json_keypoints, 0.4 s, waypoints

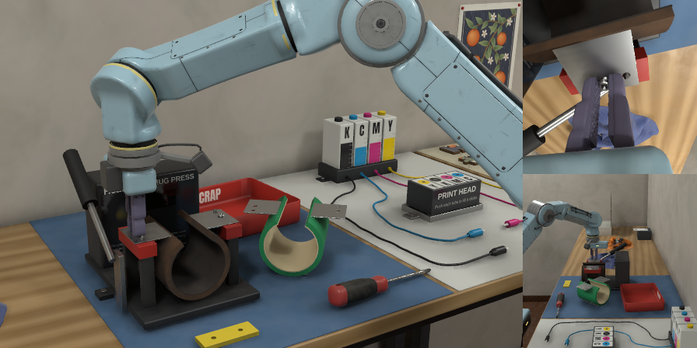R 466 458 127, 0 0 -100, -100 2 0, 10. Camera -409 760 497, 83 -47 -31, -49 -87 0
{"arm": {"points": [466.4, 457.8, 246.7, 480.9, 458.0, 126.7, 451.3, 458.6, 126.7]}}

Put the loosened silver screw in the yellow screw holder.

{"arm": {"points": [468.8, 453.4, 246.7, 475.0, 461.1, 126.7, 461.7, 446.1, 126.8]}}
